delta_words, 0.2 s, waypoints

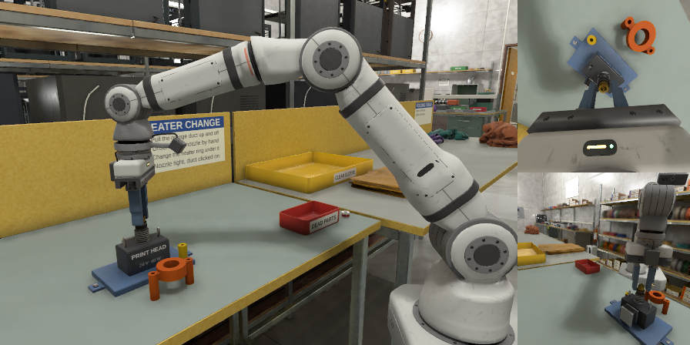R -243 239 670, 0 100 0, 6 0 -100, 28. Base. Camera 358, 0 22 98, 100 1 0

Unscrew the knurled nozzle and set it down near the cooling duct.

R right 0 tipaway 0 close 28 B500500500
